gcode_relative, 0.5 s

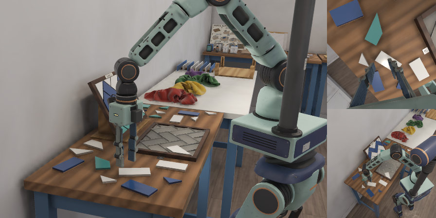R 293 446 63, -1 -1 -100, 16 -99 0, 46. Base. Camera -536 1175 554, 65 -70 -29, -72 -69 4

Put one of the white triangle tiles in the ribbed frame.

G91 G1 X-2.1 Y70.6 Z-14.5 A0.2 B0.2 C7.2 S46.4
